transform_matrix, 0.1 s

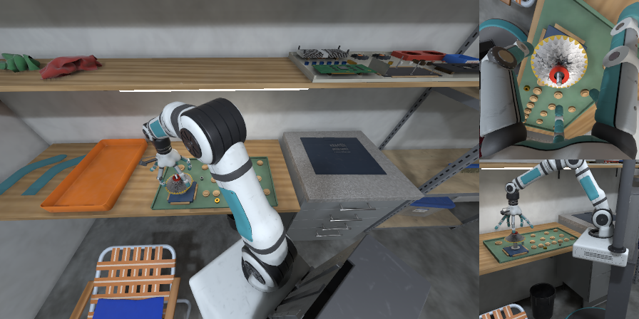R 598 95 182, 0 0 -100, 48 -88 0, 124, tips 0 -72 147, 109 -35 133, 41 56 147, -41 56 147, -112 -36 129. Base. Camera 8 139 781, 57 -42 -71, -59 -81 0
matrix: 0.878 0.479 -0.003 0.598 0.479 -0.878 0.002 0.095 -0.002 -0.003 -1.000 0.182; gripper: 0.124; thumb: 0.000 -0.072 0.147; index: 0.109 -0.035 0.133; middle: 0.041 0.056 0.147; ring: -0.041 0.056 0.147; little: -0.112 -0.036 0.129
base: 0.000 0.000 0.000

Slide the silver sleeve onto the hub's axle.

matrix: 0.804 0.594 -0.004 0.598 0.594 -0.805 0.000 0.091 -0.003 -0.003 -1.000 0.193; gripper: 0.107; thumb: 0.000 -0.066 0.147; index: 0.112 -0.037 0.130; middle: 0.034 0.047 0.147; ring: -0.034 0.047 0.147
